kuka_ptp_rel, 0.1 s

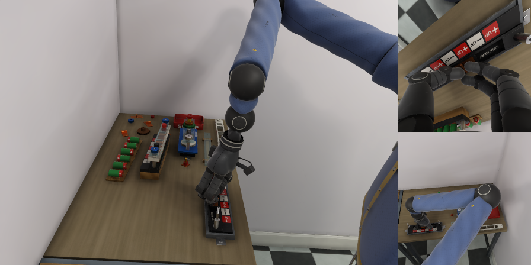R joints 108 19 -113 131 -65 -8 115, 556 25 27, 16 9 -98, 10 99 11, 0, tips 0 -12 158, 15 9 160, -15 4 158. Torso joints 591. Base. Camera 265 726 611, 40 -80 -45, -87 -48 8

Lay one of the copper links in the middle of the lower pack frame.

PTP_REL {A1 -0.14, A2 0.01, A3 -0.08, A4 -0.08, A5 0.03, A6 -0.14, A7 -0.11}
